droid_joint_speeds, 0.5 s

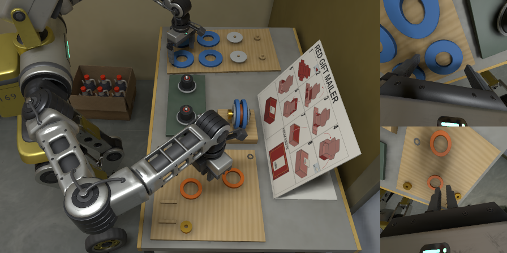R joints 116 77 -112 102 -84 92 2, 401 -408 141, 0 0 -100, 39 -92 0, 14. L joints 97 36 -111 87 -83 74 -8, 497 188 48, 0 0 -100, -84 -54 0, 110. Torso joints 416. Base. Camera 234 -788 909, 17 57 -80, 96 -29 0

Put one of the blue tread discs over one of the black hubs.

[0.00, 0.00, 0.00, 0.00, 0.00, 0.00, 0.00, 0.88, -0.05, -0.01, -0.01, -0.02, -0.03, -0.04, 0.00, 0.00, 0.000, 0.000, 0.000, 0.000]
